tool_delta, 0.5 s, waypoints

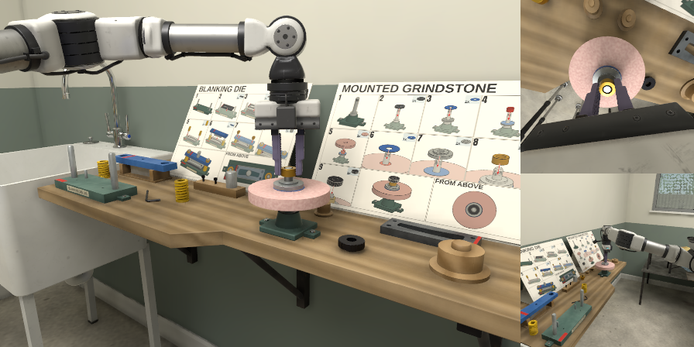R 48 157 688, 1 100 0, 99 -1 -14, 26. Base. Camera 277, 0 23 97, 100 2 0

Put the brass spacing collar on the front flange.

R500500511500500500532
